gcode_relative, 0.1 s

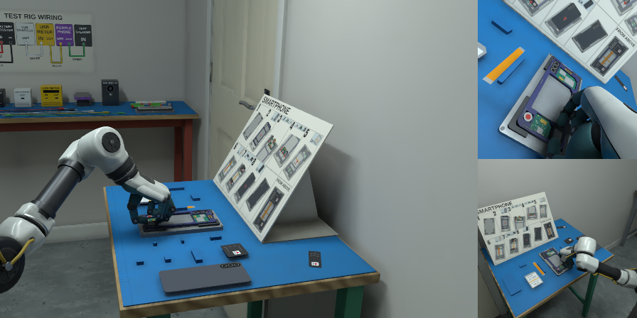R 427 -342 15, 0 0 -100, 62 -78 0, 10, tips 18 29 107, 18 63 108, 6 45 62, -10 43 56, -22 42 51. Base. Camera -438 -890 480, 89 35 -28, 38 -92 4

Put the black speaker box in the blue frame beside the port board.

G91 G1 X-1.6 Y-0.8 Z0.3 A-0.4 B0.2 C-0.5 S0.0
